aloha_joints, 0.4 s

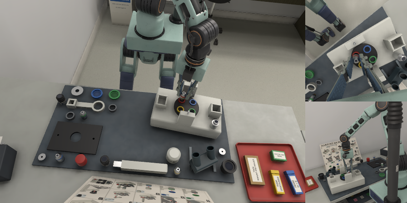R joints 21 23 54 121 -24 49 -111, 384 173 146, 0 0 -100, 36 93 0, 23. Torso joints 356. Base. Camera 862 56 767, -56 -1 -83, -9 99 5
[0.361, 0.396, 0.949, 2.104, -0.425, 0.848, -1.931, 0.17, 0.356, 0.000, 0.000, 0.000]

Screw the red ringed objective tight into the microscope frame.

[0.348, 0.410, 0.937, 2.109, -0.442, 0.835, -1.917, 0.13, 0.356, 0.000, 0.000, 0.000]
